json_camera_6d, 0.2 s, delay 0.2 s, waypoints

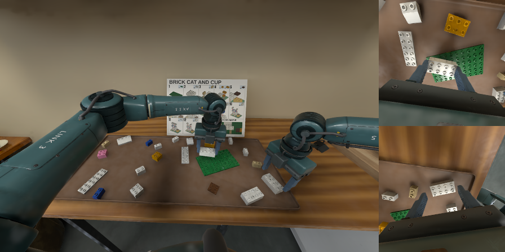R 296 173 433, 1 82 57, 32 54 -78, 75. L 75 101 525, -2 82 57, 99 10 -11, 62. Base. Camera 440, 0 -82 -57
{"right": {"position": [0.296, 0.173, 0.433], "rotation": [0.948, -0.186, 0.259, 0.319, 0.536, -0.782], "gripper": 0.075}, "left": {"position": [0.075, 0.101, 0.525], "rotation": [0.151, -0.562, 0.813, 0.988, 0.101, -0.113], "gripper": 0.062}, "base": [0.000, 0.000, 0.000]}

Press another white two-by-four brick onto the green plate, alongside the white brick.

{"right": {"position": [0.296, 0.173, 0.433], "rotation": [0.945, -0.190, 0.265, 0.326, 0.535, -0.779], "gripper": 0.075}, "left": {"position": [0.143, 0.104, 0.529], "rotation": [-0.254, -0.559, 0.789, 0.967, -0.139, 0.212], "gripper": 0.053}, "base": [-0.001, 0.000, 0.000]}
